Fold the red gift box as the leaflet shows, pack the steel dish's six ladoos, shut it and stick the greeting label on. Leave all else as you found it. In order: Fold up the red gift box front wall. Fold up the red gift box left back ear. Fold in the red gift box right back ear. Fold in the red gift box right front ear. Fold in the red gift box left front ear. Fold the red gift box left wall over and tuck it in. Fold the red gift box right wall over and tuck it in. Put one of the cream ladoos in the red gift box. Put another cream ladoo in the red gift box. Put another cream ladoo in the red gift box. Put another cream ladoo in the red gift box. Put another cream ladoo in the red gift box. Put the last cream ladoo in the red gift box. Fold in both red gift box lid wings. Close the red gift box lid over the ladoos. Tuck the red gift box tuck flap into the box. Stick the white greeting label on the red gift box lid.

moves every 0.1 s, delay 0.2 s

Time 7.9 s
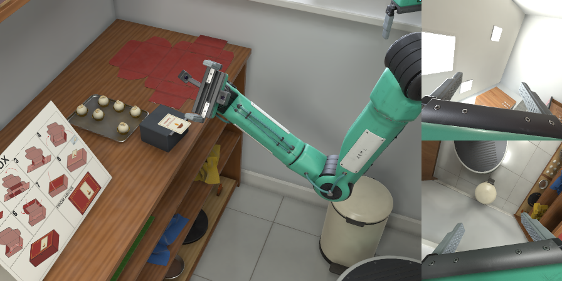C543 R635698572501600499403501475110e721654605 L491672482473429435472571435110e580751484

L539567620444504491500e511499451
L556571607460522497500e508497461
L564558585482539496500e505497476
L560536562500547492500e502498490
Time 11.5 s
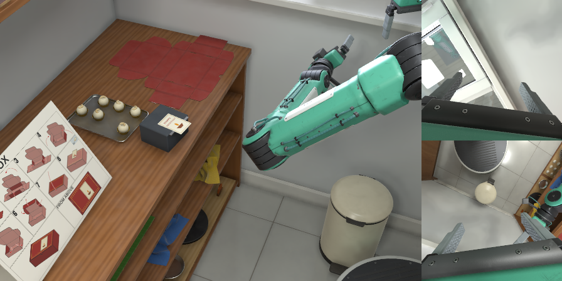C543 R635698572501600499403501475110e721654605 L600737616548505588440574528110e534723485

L489526477491517531500e479468506
L491523475490517527500e483472507
L494519474489516523500e487477509
L496516475488515519500e490481511
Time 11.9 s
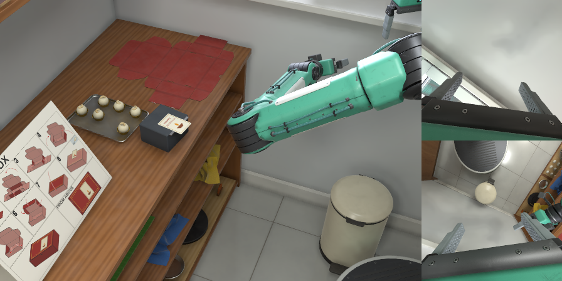C543 R635698572501600499403501475110e721654605 L595749608555541573418544537110e524710487

L498513476487514516500e493483513
L499511478486512514500e496486514
L499509479486510513500e498489515
L499506481487508512500e499491516
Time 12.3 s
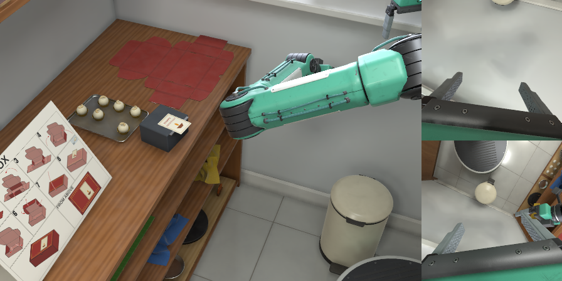C543 R635698572501600499403501475110e721654605 L593756598554567551418529549110e519701490

L498504483488506512500e499491516
L497502484488504512500e500492516
L496501485488503511500e501492516
L495500487489502511500e501492516
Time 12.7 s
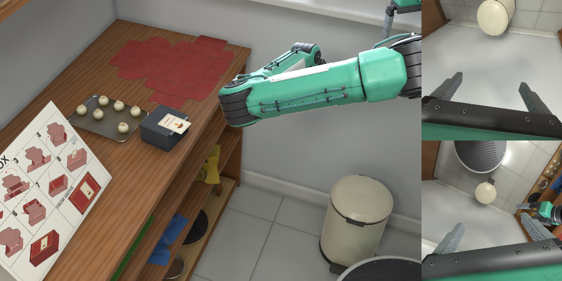C543 R635698572501600499403501475110e721654605 L592760590543585530418523553110e518695497

L494499489491501511500e501493515
L493498490492501511500e501493515
L492496491492501511500e502493515
L491495492493500511500e502493513
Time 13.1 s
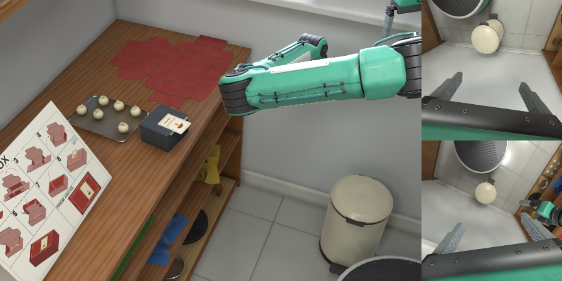C543 R635699572501600499403501475110e721654605 L589760585531593518416518552110e518693501

L491495493494499510500e502495511
L492495493495499509500e501494510
L492494494496500508500e501493510
L492495495496500508500
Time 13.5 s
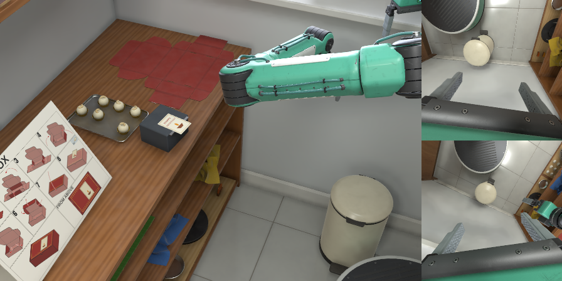C543 R635699572501600499403501475110e721654605 L585758582515599508414509550110e518689507

L493495496497499507500
L494495496497499506500
L495495496498499506500
L496496497498499505500
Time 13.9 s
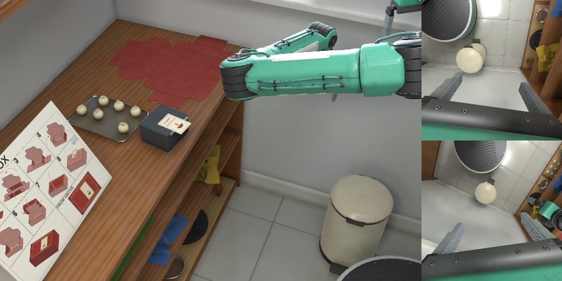C543 R635698572501600499403501475110e721654605 L581757581506600503413504549110e518687509

L497496498499500504500
L498497498
L500498499500500501500e500495504
L501498499e501497504
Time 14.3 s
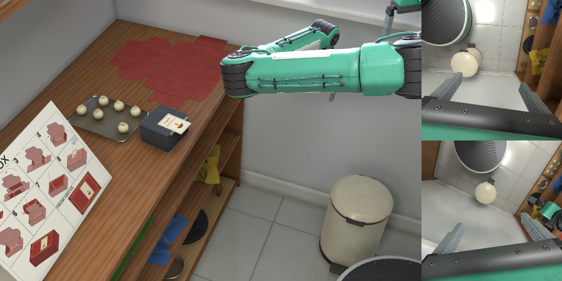C543 R635698572501600499403501475110e721654605 L579755580499600501412499548110e518686510

hold
L501499499
hold
hold
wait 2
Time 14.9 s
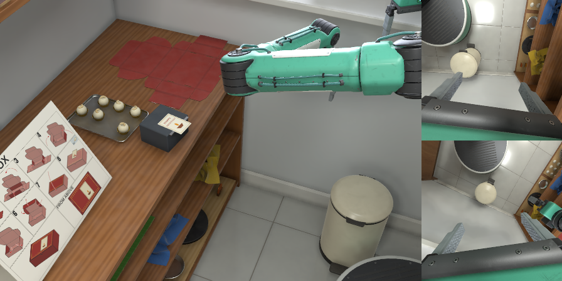C543 R635698572501600499403501475110e721654605 L579755580499600501412499548110e518685510

L502498498
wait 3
B501502500
B503510501
B506522503
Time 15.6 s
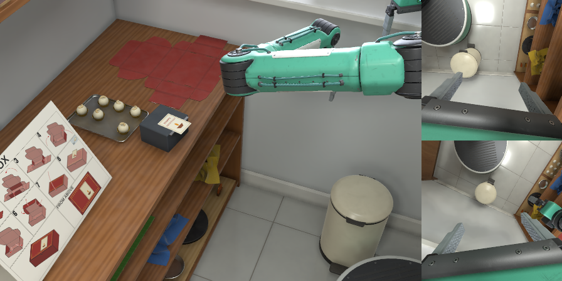C543 R635698572501600499403501475110e721654605 L579755579499600501412499548110e518685510

B510535504
B513546505
L496501499 B516554507
B517559508
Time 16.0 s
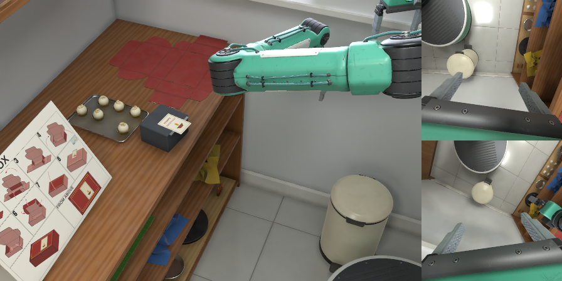C543 R624698572500600499403500475110e711654606 L568754579499600501412498547110e509685510

B518561508
B517560507
B516556507
B514549506
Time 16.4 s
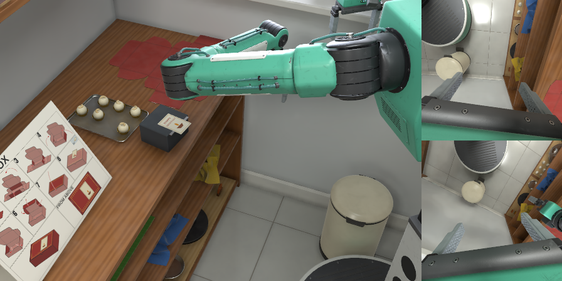C543 R591699572501600499404501472110e676654608 L535755577499600501411499545110e476685506

B512540505
B508529503
B505516502
B504506501
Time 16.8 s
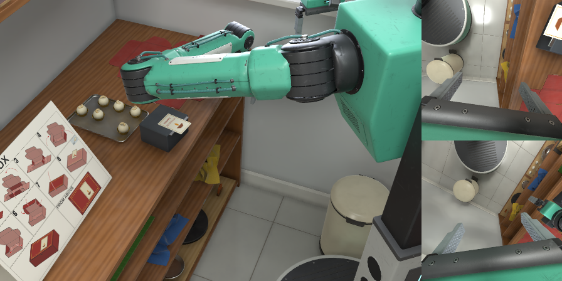C543 R572698571501600499404501471110e659654608 L516755576499600501410499544110e460685504

B509506502
B518514503
B528523505
B537530507
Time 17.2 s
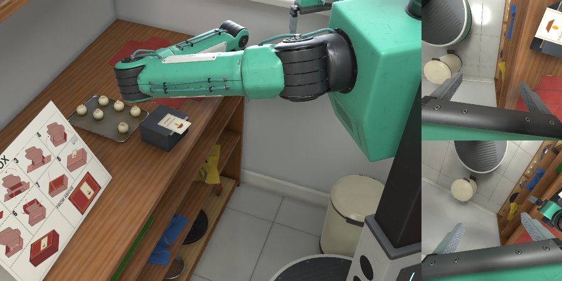C543 R568698573500600500405500470110e650654611 L512754577498600501410498543110e452685506

B544535508
B549538508
B550540508
B550540509
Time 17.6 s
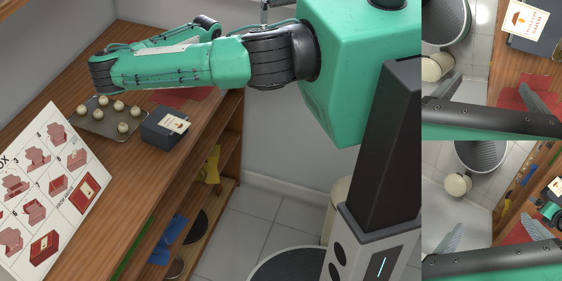C543 R547699584501600499405501468110e634654621 L491755587499600501409499541110e438685512

B549539509
B546536509
B541533508
B534527506
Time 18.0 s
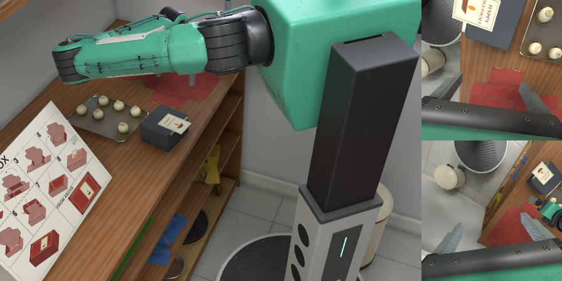C543 R522698597501600499406501466110e608654637 L466755599499600501408499539110e415685523

B524519504
L504497498500500501500 B514511502
hold
hold
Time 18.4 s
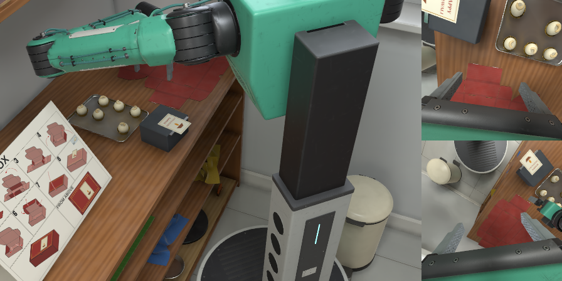C543 R506699605501600499407501464110e589654647 L450755606499600500407499538110e398685530

hold
hold
hold
R495510512501497501465 L500500500500500500462
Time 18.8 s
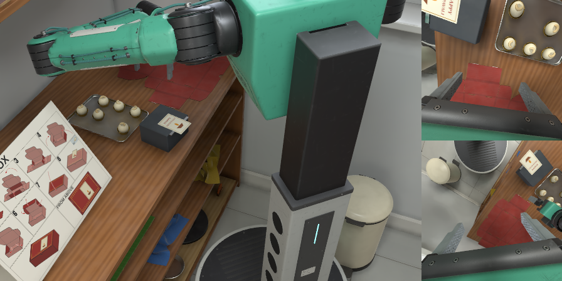C543 R507698605501600499407500464110e588654648 L450755606498600501407498538110e397685531

R493519522502493502500
R491527531502490502500
R489531536502488502500
R487533538503488502500 L501499500
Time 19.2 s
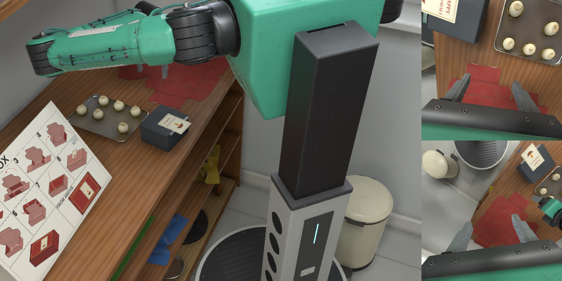C543 R503704612499600501409500458075e588657648 L450755606499600501407498538072e397685531

R486533538503488503500
R486533538503488503500
R487533538503488503500e498514498 L503499500
R487533538503487503500e497512498 L515503508
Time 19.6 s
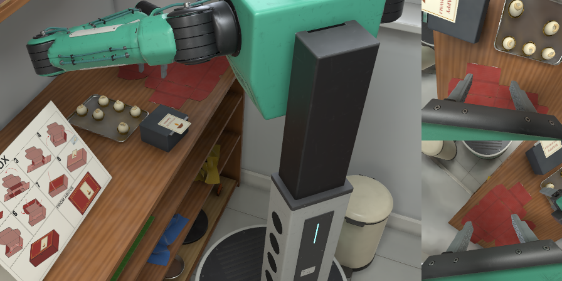C543 R497719628496600503418498443075e590664648 L450755606499600501407498538072e397685531

R487533538503487503500 L528508517
R486533538503488503500 L540512525
R486533538503488503500 L545513529
R486533538503488503500 L547514530
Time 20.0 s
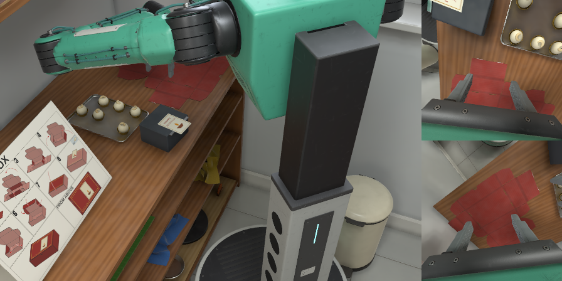C543 R491733644491599506430498428075e589670647 L457757611499600501407499538072e400688536

R486533537503488503500 L547514530e533516544
R485532537503488503500 L547513530e535513542
R485533537503488503500 L546514529
R486533536503488503500 L541523525
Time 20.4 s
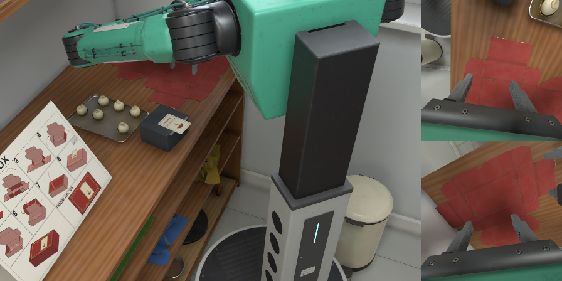C543 R484750663486599507446498416075e583679644 L480764626499600500407499538072e416697559

R487536533503489503500 L533531521
R490541525502492502500e471521482 L519536512
R493545514502495502500e471522482 L507536503
R496543505 L500523498
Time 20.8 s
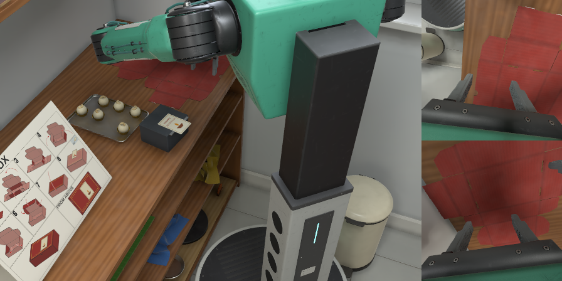C543 R479764676482598507459499409075e575685640 L493775635499600500407499537072e428703568

R499536500 L499508498
R500520499
R501506499
R501499499500500500500
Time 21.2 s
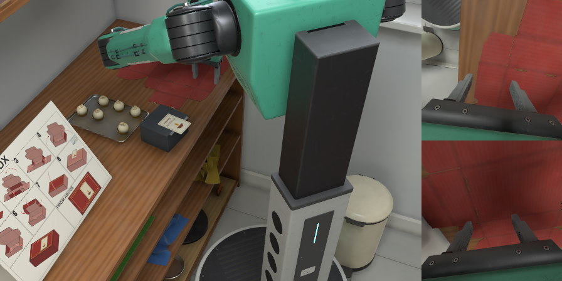C543 R478781679481598508462500408075e566694633 L493783635499600500407499538072e432707568

hold
hold
hold
hold
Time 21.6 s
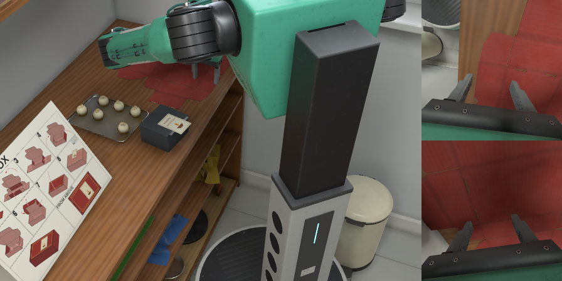C543 R478782679481598508462500408075e565695632 L493783635499600500407499538072e432707568

R502498498
R502497497
L501499499
hold
hold
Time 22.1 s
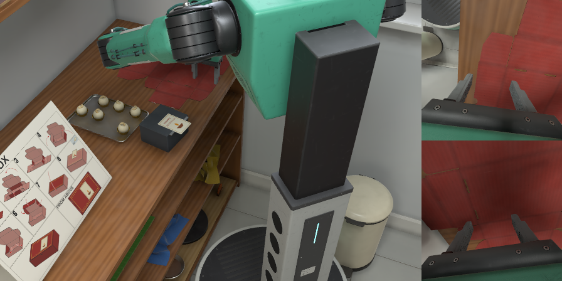C543 R478781678481598508462500408075e566695632 L493783635499600500407499537072e432707568

R502507495 L503506498500501501500
R503515493 L505512498
R503520493 L504516498
R501519496 L503515498
R501520497 L501513498
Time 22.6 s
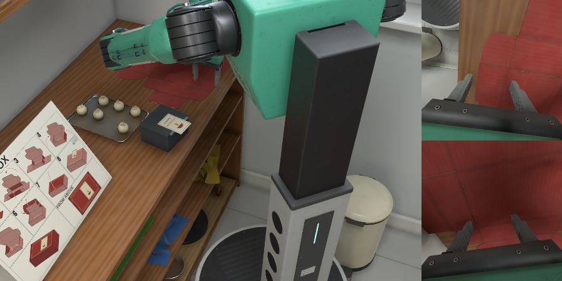C543 R478785677481598508462500408075e566697631 L494786635498600500408498538072e433708568

R502518499 L501509499
R501511498 L500507500
L500507500500500500500
R502512498
